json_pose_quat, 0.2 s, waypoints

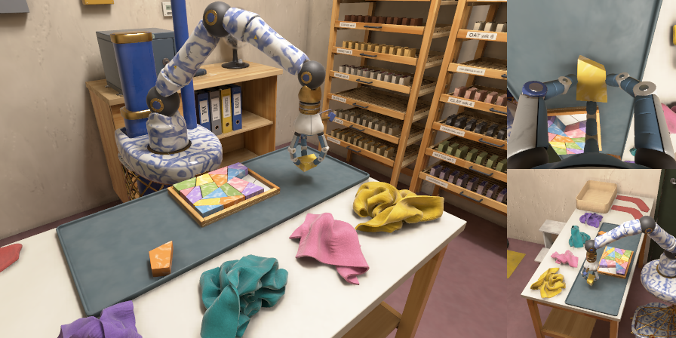R 511 251 85, 1 1 -100, 82 -58 0, 47, tips 0 -32 146, 28 16 146, -27 16 146. Base. Camera 1124 -414 531, -70 53 -48, 60 80 -1
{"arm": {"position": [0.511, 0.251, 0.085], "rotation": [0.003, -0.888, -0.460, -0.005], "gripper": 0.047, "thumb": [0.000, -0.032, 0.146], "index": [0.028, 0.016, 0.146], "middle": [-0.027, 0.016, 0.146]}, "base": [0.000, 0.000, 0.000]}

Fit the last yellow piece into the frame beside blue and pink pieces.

{"arm": {"position": [0.481, 0.201, 0.085], "rotation": [-0.001, -0.847, -0.531, -0.002], "gripper": 0.033, "thumb": [0.000, -0.026, 0.144], "index": [0.020, 0.012, 0.144], "middle": [-0.021, 0.012, 0.144]}}
